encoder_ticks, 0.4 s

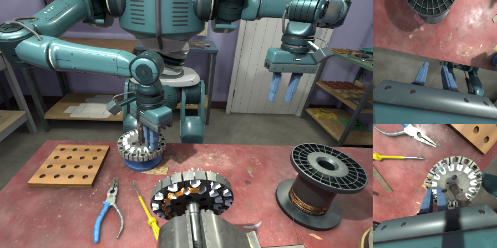R joints 72 15 -91 98 -108 87 127, 395 1 82, 0 -1 -100, -70 -72 1, 11. L joints 75 83 -73 128 -90 94 -136, 332 340 206, -1 1 -100, 0 -100 -1, 33. Torso joints 391. Base. Camera 844 77 432, -85 3 -53, 0 100 4
2870,2223,1014,3158,823,3041,3494,11,2904,2992,1220,3502,1026,3116,506,33,391,0,0,2048

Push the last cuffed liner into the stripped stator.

2865,2221,1010,3152,817,3036,3492,26,2904,2992,1220,3501,1026,3116,505,33,391,0,0,2048
